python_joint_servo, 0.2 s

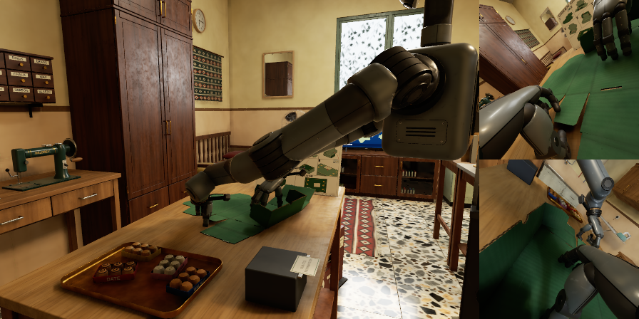R joints 51 45 -72 86 89 -38 -41, 579 -73 16, 7 1 -100, 21 98 3, 96, tips 17 -12 121, 29 106 123, 6 108 124, -18 107 121. L joints 44 36 -52 60 91 -30 -42, 701 158 7, 17 -16 -97, -67 71 -23, 21, tips 18 -21 108, 26 -72 109, 6 -44 75, -13 -40 67. Torso joints 694. Camera -72 909 400, 62 -77 -15, -78 -63 -1
right.servo_j([0.894, 0.788, -1.250, 1.503, 1.554, -0.659, -0.713])
right.gripper.move(0.096)
right.move_thumb(0.017, -0.012, 0.121)
right.move_index(0.029, 0.106, 0.123)
right.move_middle(0.006, 0.108, 0.124)
right.move_ring(-0.018, 0.107, 0.121)
left.servo_j([0.773, 0.623, -0.899, 1.041, 1.590, -0.527, -0.732])
left.gripper.move(0.021)
left.move_thumb(0.018, -0.021, 0.108)
left.move_index(0.026, -0.072, 0.109)
left.move_middle(0.006, -0.044, 0.075)
left.move_ring(-0.013, -0.040, 0.067)
torso.move(0.694)

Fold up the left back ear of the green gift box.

right.servo_j([0.890, 0.760, -1.260, 1.461, 1.561, -0.664, -0.725])
right.gripper.move(0.088)
right.move_thumb(0.018, -0.008, 0.122)
right.move_index(0.029, 0.107, 0.123)
right.move_middle(0.006, 0.106, 0.126)
left.servo_j([0.780, 0.606, -0.895, 1.013, 1.599, -0.534, -0.749])
torso.move(0.693)
